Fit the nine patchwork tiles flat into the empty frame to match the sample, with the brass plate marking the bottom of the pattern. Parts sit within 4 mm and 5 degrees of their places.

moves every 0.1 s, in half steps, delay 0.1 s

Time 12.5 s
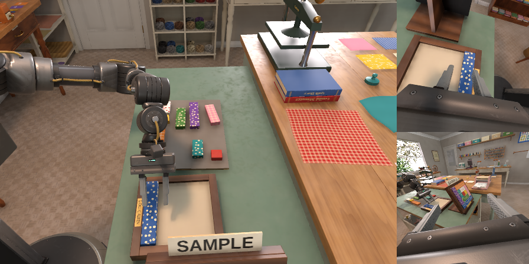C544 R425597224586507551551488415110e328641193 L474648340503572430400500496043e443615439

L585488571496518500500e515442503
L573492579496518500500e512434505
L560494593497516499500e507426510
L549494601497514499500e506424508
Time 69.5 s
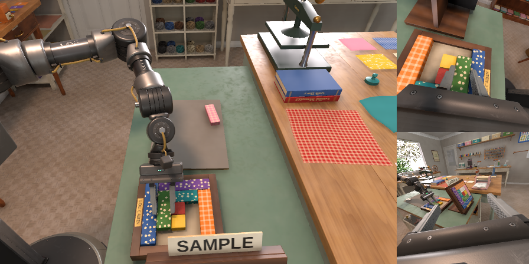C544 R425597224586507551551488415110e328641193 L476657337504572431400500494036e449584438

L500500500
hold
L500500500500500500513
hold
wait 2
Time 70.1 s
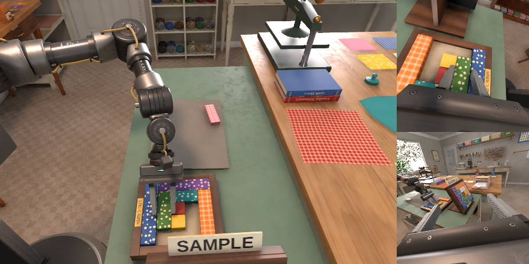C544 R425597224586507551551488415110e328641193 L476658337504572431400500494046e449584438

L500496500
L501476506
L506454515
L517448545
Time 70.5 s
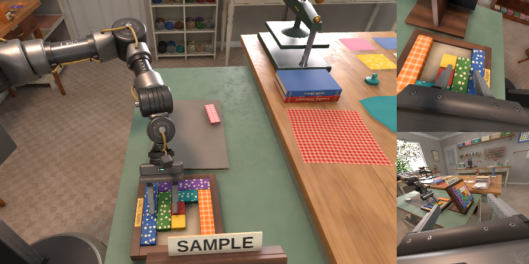C544 R425597224586507551551488415110e328641193 L477656338504572431400500494049e448583439

L529458577500498500500
L538476598500496500500
L542488605503496501500
L542496605503496501500
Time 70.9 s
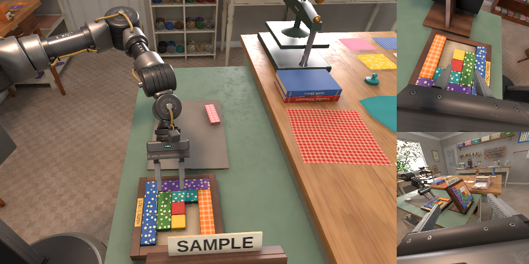C544 R425597224586507551551488415110e328641193 L482647352505572431400500492049e442578449

L543500602502496499500
L541502603502496499500e472492533
L543502606503496501500
L542500605503496501500
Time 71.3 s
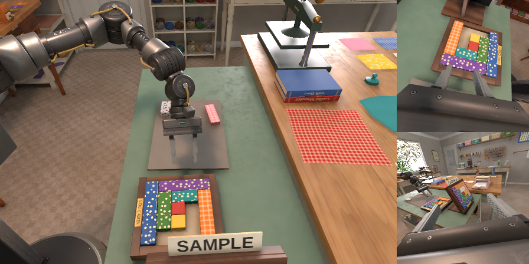C544 R425597224586507551551488415110e328641193 L491647374507573432401500489049e436577458

L542500605503496501500
L542500605502496499500
L541500603502496499500
L542500605503494501500
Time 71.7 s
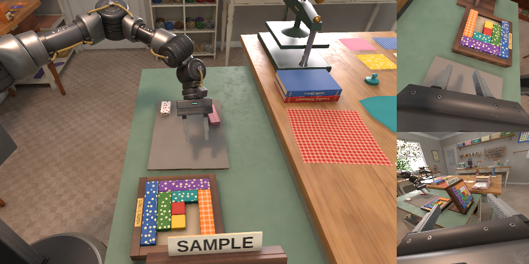C544 R425597224586507551551488415110e328641193 L499647394509574433401500487049e433576461

L543500604
L543504602503496501500
L543508602503496501500
L540520597503496501500
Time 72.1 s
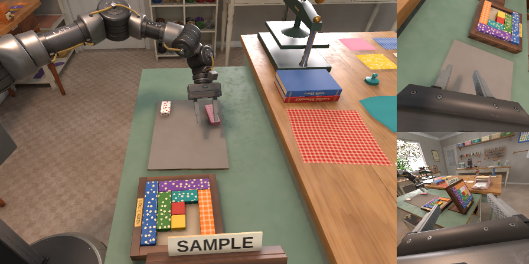C544 R425597224586507550551488415110e328641193 L509647419511575434401500483049e436576458

L536534590502496499500
L524544558502496499500
L511546526
L503532505
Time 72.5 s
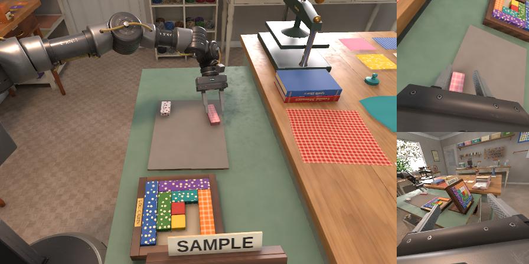C544 R426597224586507550551488415110e328641193 L516653437513575435402500481049e443584448

L500514500
hold
hold
hold
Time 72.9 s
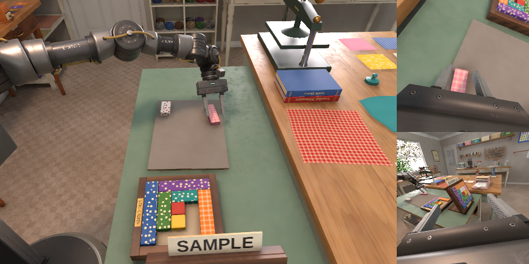C544 R425597224586507551551488415110e328641193 L516657438513576436402500480049e444588447

L500510500
L500522500
L499526498
L500524500
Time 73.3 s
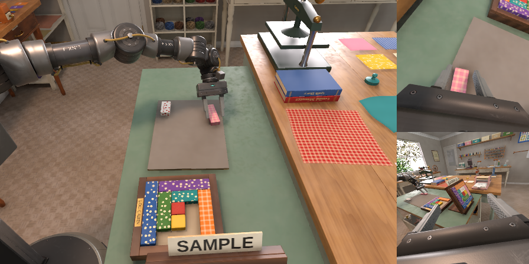C544 R425597224586507551551488415110e328641193 L516660438513576436402500480049e444590447

L500518500
L500510500
hold
hold
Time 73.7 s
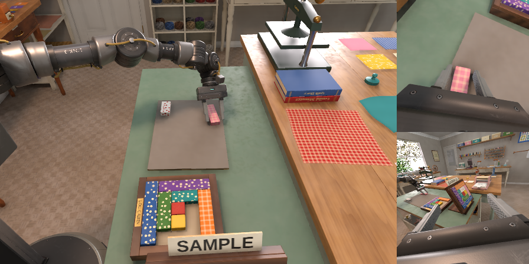C544 R425597224586507551551488415110e328641193 L516663438513576436402500480049e444593446

hold
L500500500500500500460
L500500500500500500460
L500500500500500500460
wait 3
L500500500500500500460
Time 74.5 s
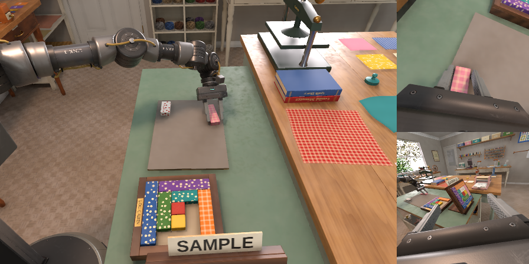C544 R425597224586507551551488415110e328641193 L516663438513576436402500480037e444593446

L500500500500500500490
L499484498500500500490
L501458497500498500490
L503430489500492500500
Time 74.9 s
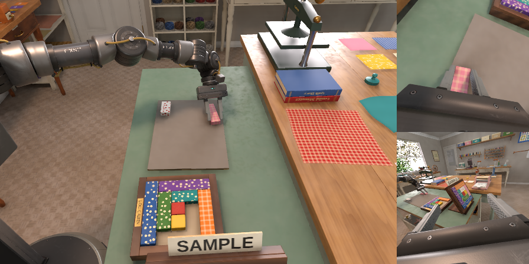C544 R426597224586507551551488415110e328641193 L516661438513576436402500480036e444592446

L506410472500480500500
L505406450503472501500
L506414429503468501500
L507426415503468501500
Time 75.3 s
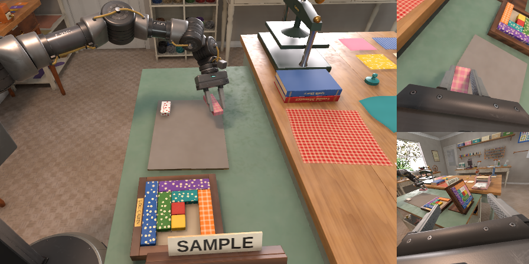C544 R425597224586507551551488415110e328641193 L518646432521576439405500468036e438577455

L503440408503466501500
L498450402501466502500
L491458398501466502500
L486466397501468502500
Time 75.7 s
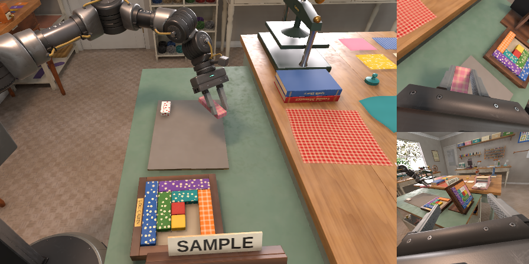C544 R425597224586507551551488415110e328641193 L518631410536577448418500443036e431572462

L484468393500466500500
L481472395500466500500e523476467
L479476396501466502500e530468455
L477480397501468502500e540466438
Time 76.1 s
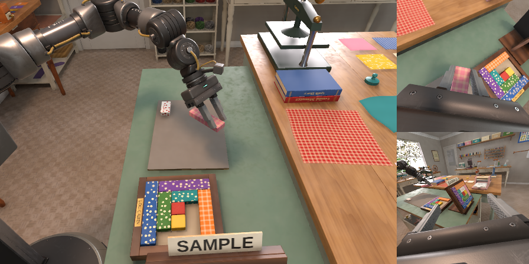C544 R425597224586507551551488415110e328641193 L514624388548578459435500424036e434568458

L476482395500468500500e544466425
L473486394500466500500
L473494394500466500500
L473502394499466498500
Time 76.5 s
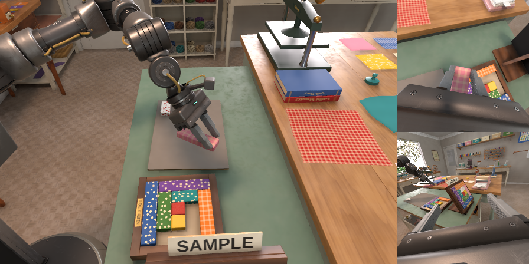C544 R425597224586507551551488415110e328641192 L509621365556578472455500411036e443561443

L473512394499466498500
L475526398499466498500
L476544404501466497500e525484342
L477562415501466497500e509480337
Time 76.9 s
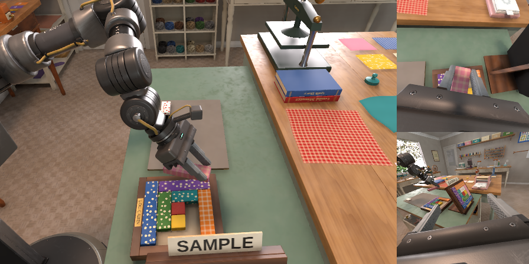C544 R425597224586507550551488415110e328641192 L504625343562577486478500402036e452557415

L481576426501466497500e501500343
L483584439499470498500e501536368
L485590447499476498500e500558389
L488582461500486500500
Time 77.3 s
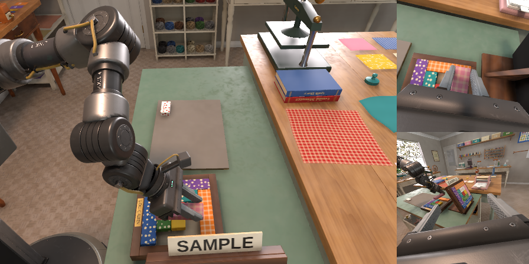C544 R425597224586507550551488415110e328641192 L500642328565576501501500400036e453558383

L493562479500494500500
L496538493
L497520499
L500508500
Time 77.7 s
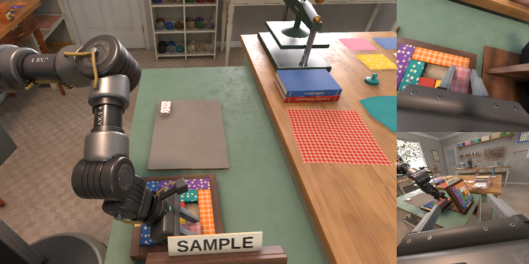C544 R425597224586507551551488415110e328641192 L499653324565576504506501400036e453568372

hold
hold
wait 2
L500500500
L500504500
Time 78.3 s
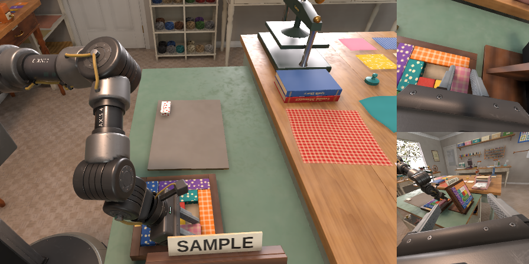C544 R425597224586507551551488415110e328641193 L499654324565576504506500400036e454569372

L500508500
L500510500
L498510501
L499512503
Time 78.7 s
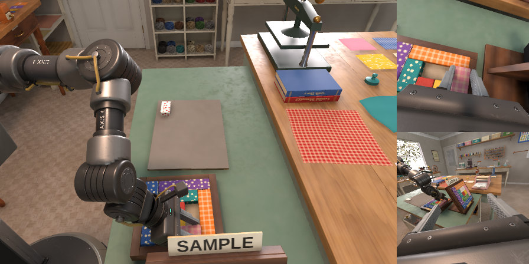C544 R425597224586507551551488415110e328641193 L499656323565576504506500400036e454570371

L499512503
L501512502
L501510502
L500512500
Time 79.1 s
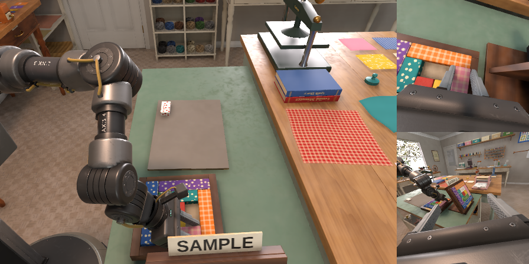C544 R425597224586507551551488415110e328641193 L499658324565576504506500400036e454572371

L500514500
hold
L499500498
hold
hold
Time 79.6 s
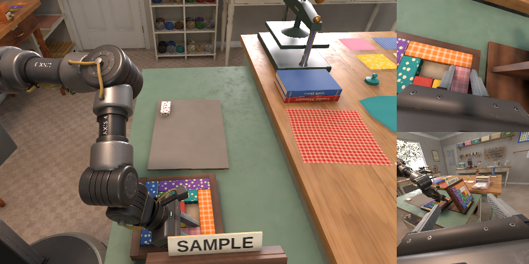C544 R425597224586507551551488415110e328641193 L499660324565576504506501400036e454573371

L499500498498500501540
L499500498498500501540
L500500500500500500540
L501500502500500500531
